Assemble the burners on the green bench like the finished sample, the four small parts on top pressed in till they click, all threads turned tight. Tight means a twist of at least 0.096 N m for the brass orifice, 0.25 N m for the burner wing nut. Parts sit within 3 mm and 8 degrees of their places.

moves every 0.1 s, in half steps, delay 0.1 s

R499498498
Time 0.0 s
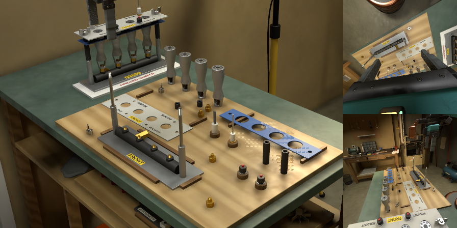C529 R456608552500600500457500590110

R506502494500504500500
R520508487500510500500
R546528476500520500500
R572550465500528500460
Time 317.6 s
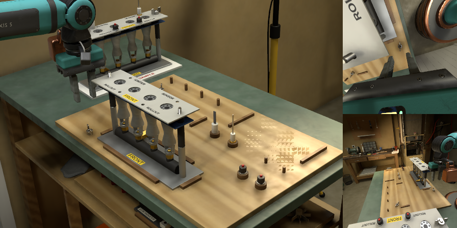C529 R438661564500600499416499446034

R499564498
R499532498
hold
hold
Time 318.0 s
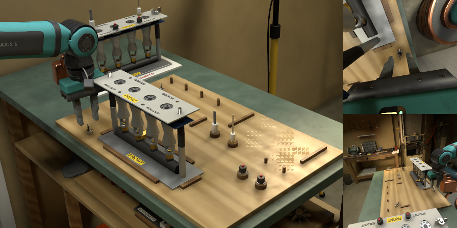C529 R438676564500600500416500445034

hold
hold
R500512500
R500526500
R500534500
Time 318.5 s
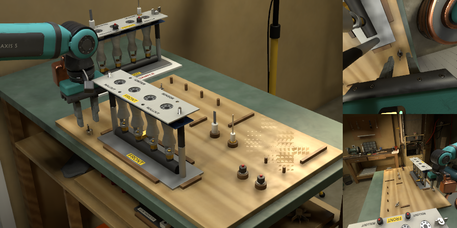C529 R438677564500600500416500446034

R497530499
R497524499
R497520499
R499512498
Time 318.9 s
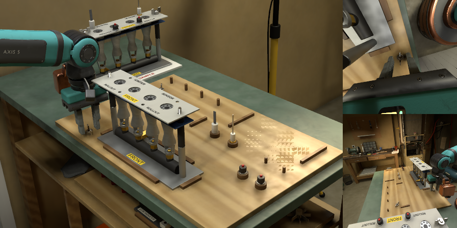C529 R438682564500600500416500446034

hold
hold
R499498498500500500466
hold
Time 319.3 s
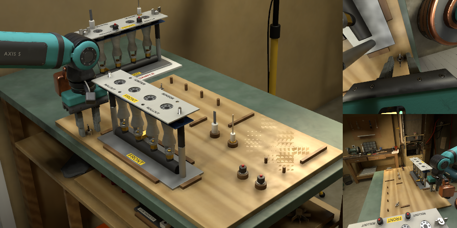C529 R438684564500600500416500446032

hold
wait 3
R499476498
R499450498
R499412498
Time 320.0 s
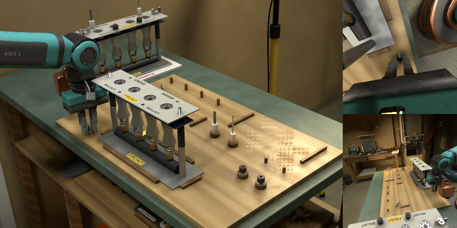C529 R438684564500600500416500446016

R499386498
R499366498
R502358499500498500500
R511356495500492500500
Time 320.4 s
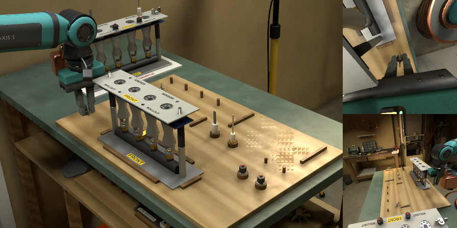C529 R438666564500600500416500445016

R525360494500486500500
R547372488500474500500
R565392484498462501500
R573430481498458501500
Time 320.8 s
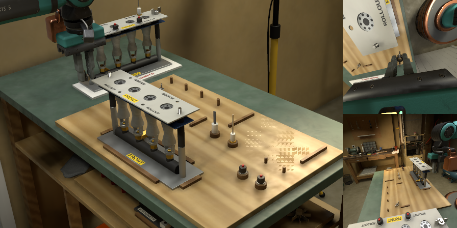C529 R441641563500600500421500439016

R569466483500460500500
R551500488500470500500
R531514490499480498500
R516516495499490498500
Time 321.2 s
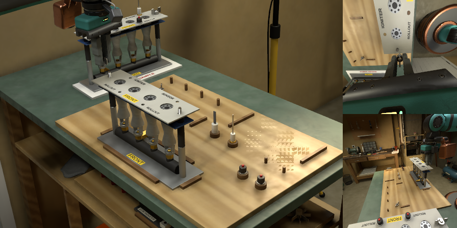C529 R453632561500600500436500423016

hold
R502502499
R499500498
hold
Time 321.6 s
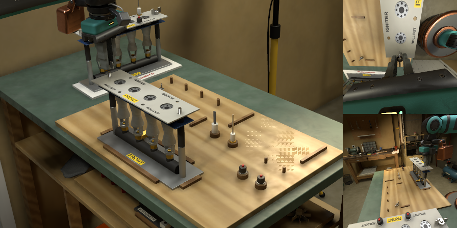C529 R456635560500600500441500419016

hold
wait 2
R496502498
R496506498
R496508498
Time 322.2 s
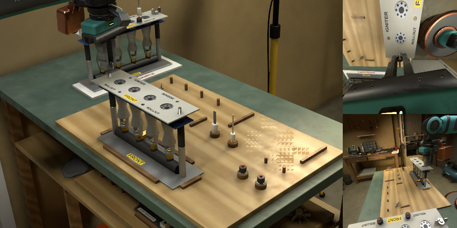C529 R456636560500600500441500419016

R499508498
R499508498
R499510498
R497510499
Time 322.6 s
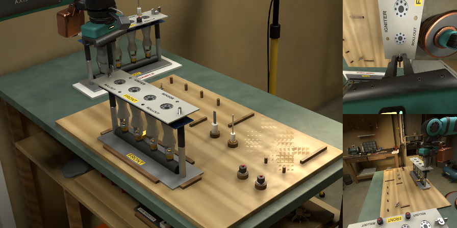C529 R456637560500600500441500419016

R497510499
R499508498
R499506498
hold
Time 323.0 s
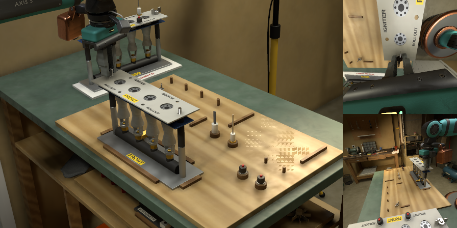C529 R455640560500600500441500419016

hold
R499502498500546500500
R499502498500592500500
R499502498500628500500
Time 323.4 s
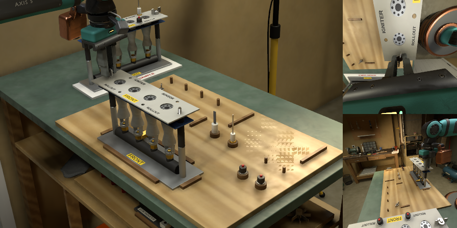C529 R455640560500600500431500428016

R499502498500636500500
R499500498500636500500
R499500498500636500500
R498500497500636500500
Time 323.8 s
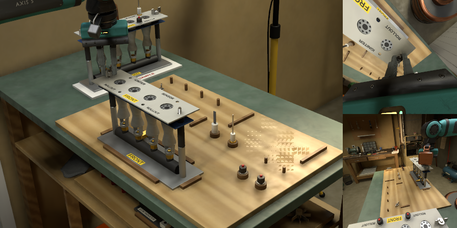C529 R456640560500600500400500502016

R498500497500638500500
R498500497500638500500
R496500498500638500500
R496500498500636500500
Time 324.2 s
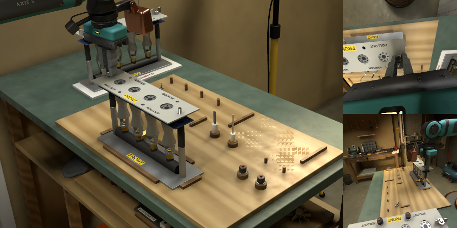C529 R456640560500600500434500575016

R496500498500636500500
R496500498500636500500
R496500498500632500500
R496500498500606500500
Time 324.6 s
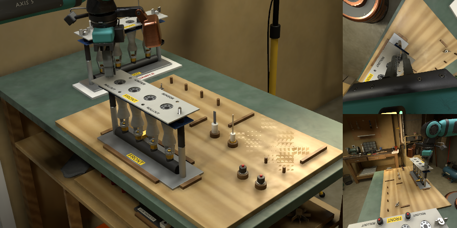C529 R456640560500600500512500599016

R496500500498576501500
R496500500498554501500
R496500500500548500500
R496500500500546500500
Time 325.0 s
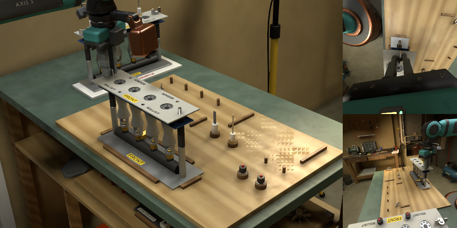C529 R456640560500600500556500583016

R496500500500538500500
R496500500500488500500
R496500500500430500530
R497500502500384500500
